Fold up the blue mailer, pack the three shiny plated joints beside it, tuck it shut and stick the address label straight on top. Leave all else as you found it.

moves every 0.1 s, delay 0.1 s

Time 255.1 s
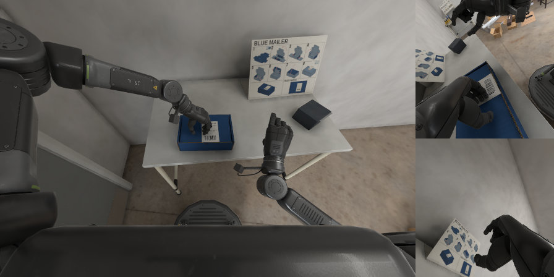C557 R559601331529534589499407536032t515514624i515579625m507543574r490540566l479539559e607615229 L492625337491599493401490491030t514476625i521431625m504433625r487430621l472429610e417531310 E500555

L509503484
L518503492
L523503498i501497501m500497501
L525502500i501495502m500495502
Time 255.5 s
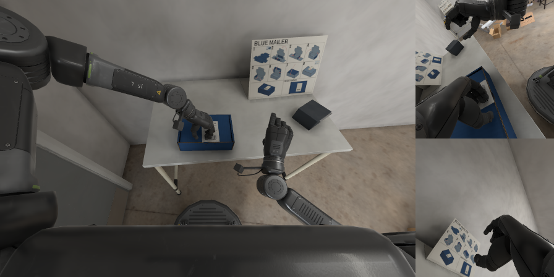C557 R559601331529534589499407536032t515514624i515579625m507543574r490540566l479539559e607615229 L499626333490599492401490491028t514476625i521432625m504435624r487430621l472429610e422529311 E500555

L526502500m500493502
L524502500
L515502500i500497500m500493502
Lm500493502
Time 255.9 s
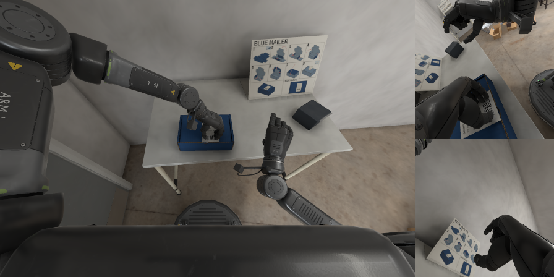C557 R559601331529534589499407536032t515514624i515579625m507543574r490540566l479539559e607615229 L507626333490599493401490491029t514476625i521431625m504433624r487430621l472429610e430529313 E500555

Li500497500
Lm500492503
L500502499
Lm500492503
hold
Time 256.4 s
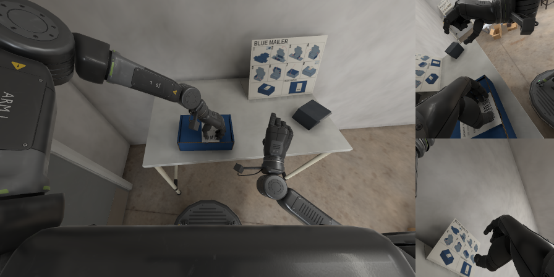C557 R559601331529534589499407536032t515514624i515579625m507543574r490540566l479539559e607615229 L507626333491599493401490491030t514476625i521429625m504432625r487430621l472429610e431528313 E500555

Lm500491503
hold
Li499500500
Lm500490503
hold
L495493500t501505500i500496500m500484503r500495500l501494500
L486475501t501510500i501491500m500477502r500490500l501489500
L474466504m500485500
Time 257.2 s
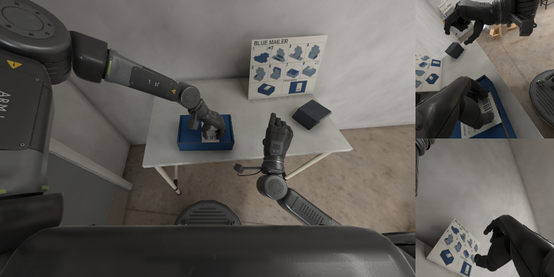C557 R559601331529534589499407536032t515514624i515579625m507543574r490540566l479539559e607615228 L504622333490599492401489491045t515481625i521425626m504417627r487425622l473422610e427526312 E500555

L461470505m500501498
L452481505i500499500m500508499e454498482
L449487505m500508499e455503481
L448489506e458506480
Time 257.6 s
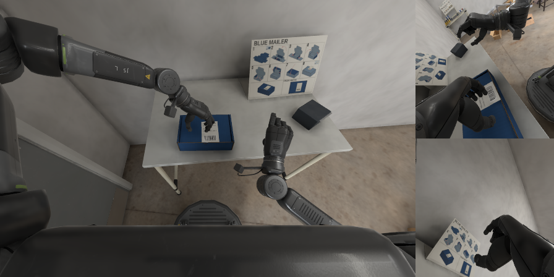C557 R559601331529534589499407536032t515514624i515579625m507543574r490540566l479539559e607615229 L484612335491599492401490491051t515486625i521421625m504420626r487421621l473418610e410523305 E500555

L448489507e457509477
L449490506e460514477
L449490506e464512476
L450490506e467516476
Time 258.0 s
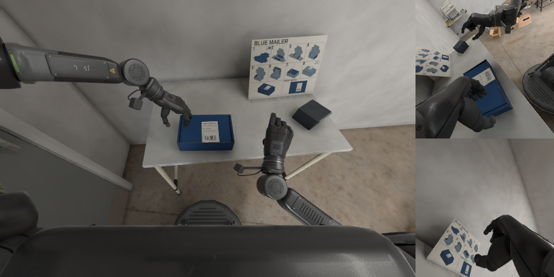C557 R559601331529534589499407536032t515514624i515579625m507543574r490540566l479539559e607615229 L466608338491599492401490491051t515486625i521421625m504421625r487421621l473418610e394528295 E500555

L449489507e470514475
L460493504e480510482
L480495502
hold
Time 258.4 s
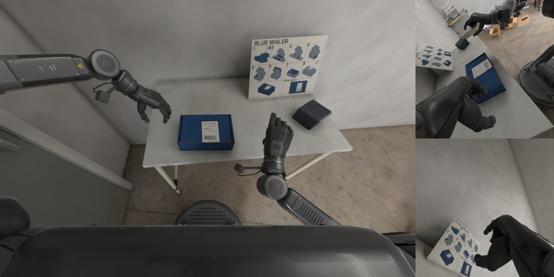C557 R560601331529534590499407536032t515514624i515579625m507543574r490540566l479539559e608615229 L450605340491599492401490491051t515486625i521421625m504421625r487421621l473418610e385532287 E500555

hold
R501500500
hold
L500500501
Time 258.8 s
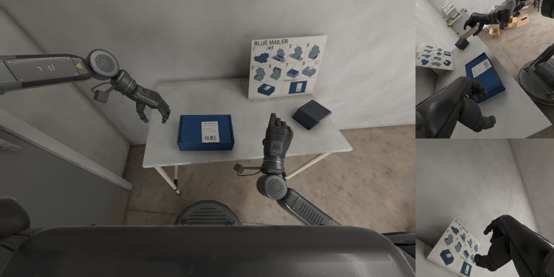C557 R559601331529534589499407536032t515514624i515579625m507543574r490540566l479539559e607615229 L450605340490599492401489491051t515486625i521421625m504421625r487421621l473418610e385532287 E500555

hold
L500500501
hold
hold
hold
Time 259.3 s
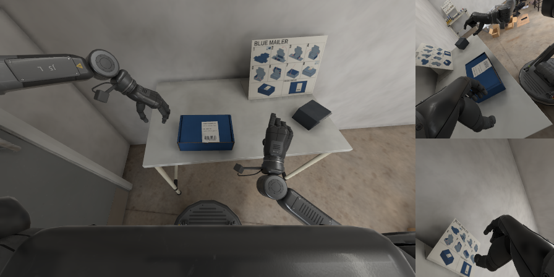C557 R559601331529534589499407536032t515514624i515579625m507543574r490540566l479539559e607615229 L450606340490599492401489491051t515486625i521421625m504421625r487421621l473418610e385532287 E500555

L517504496501500500500t500494500i500505500m500505500r500505500l500504500
L535509492503500501500t500490500l500509500
L544511490504500501500t500495500i500505500m500505500r500505500l500509500
L544510491504500500500t500496500i500505500m500505500r500505500l500503499
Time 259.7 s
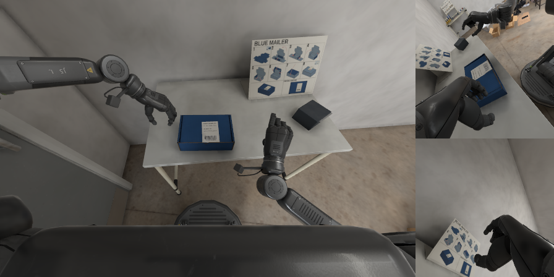C557 R560601331529534589499407536032t515514624i515579625m507543574r490540566l479539559e607615229 L461609338489599495401489490038t516479625i521426625m504426625r487425621l473426610e389531292 E500555

L543511491504500500500t499500500i500501500m500501500r500505500l500502500
L543513490504500500500t500494499i500503500m500501500
L542514491503500500500t500498500m500502500
L541517492502500500500t500495499i500504500
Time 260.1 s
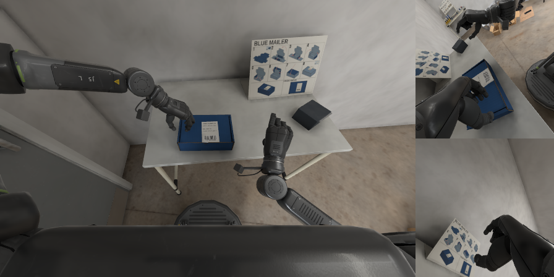C557 R559601331529534589499407536032t515514624i515579625m507543574r490540566l479539559e607615229 L479614334489599500401489490031t515475624i521430626m504428625r487430621l473428610e401528300 E500555

L539521493502500500500t500501500i500501500m500502500
L534523495
L521520497
L508515499
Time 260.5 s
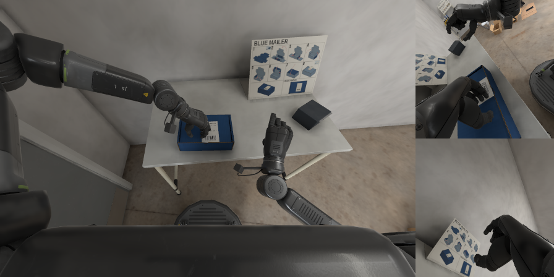C557 R559601331529534589499407536032t515514624i515579625m507543574r490540566l479539559e607615229 L492623332488599502401489490030t515476624i521431626m504430625r487430621l473428610e414527308 E500555

L500511500
L498510499
L496508499
L493508498
